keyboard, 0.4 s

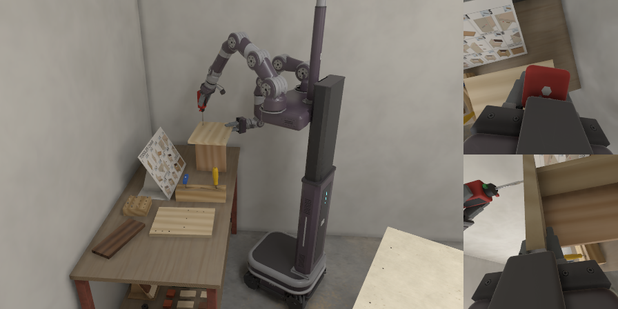R -30 877 2094, -90 1 -44, 1 100 0, 22. L -174 718 2110, -35 90 24, 51 -2 86, 46. Base. Camera 1908, 0 45 89, 100 0 0

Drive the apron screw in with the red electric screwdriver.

R> x22 L> x10
